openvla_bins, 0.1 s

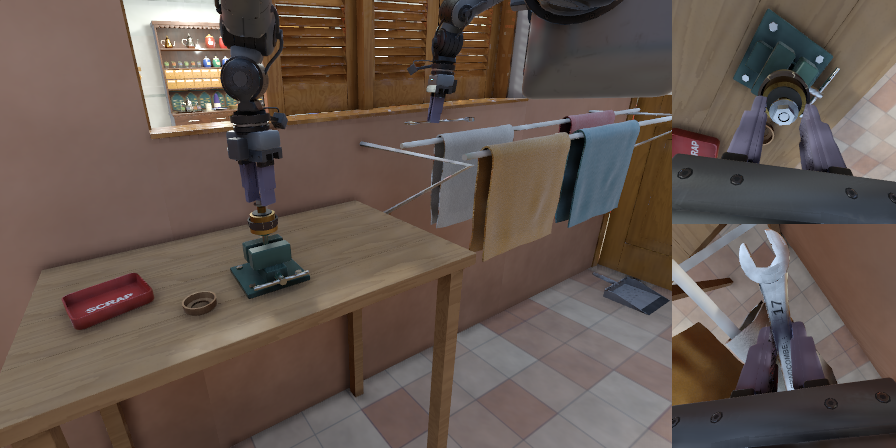R 298 -323 1106, -9 93 36, -4 -36 93, 18. L -145 -53 691, 4 93 36, 79 19 -58, 34. Base. Camera 370, -4 -93 -36

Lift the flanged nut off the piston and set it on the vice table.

128 128 128 128 128 128 21 128 128 128 128 136 131 25 128 128 128
